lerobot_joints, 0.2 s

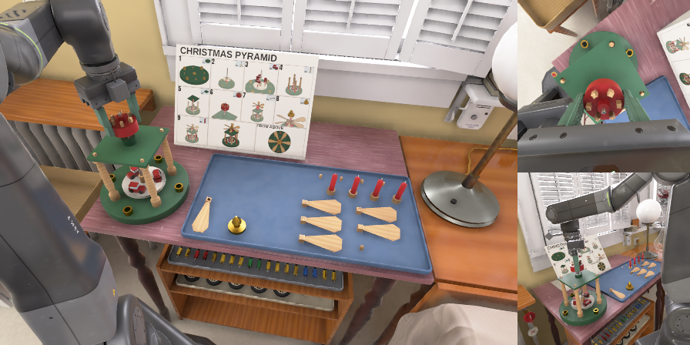R joints -51 16 82 0 82 -33, 378 283 227, 1 0 -100, 99 -11 1, 58. Torso joints 310. Base. Camera 61 -282 643, 60 38 -70, 54 -84 1
{"j1.pos": -50.6, "j2.pos": 15.8, "j3.pos": 81.9, "j4.pos": -0.4, "j5.pos": 82.1, "j6.pos": -33.1, "grip.pos": 53, "t1.pos": 309.8, "forward.pos": 0.0, "left.pos": 0.0, "turn_left.pos": 0.0}

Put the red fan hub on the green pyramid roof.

{"j1.pos": -50.7, "j2.pos": 15.8, "j3.pos": 82.5, "j4.pos": -0.4, "j5.pos": 81.3, "j6.pos": -33.1, "grip.pos": 49, "t1.pos": 309.8, "forward.pos": -0.1, "left.pos": 0.2, "turn_left.pos": 0.0}
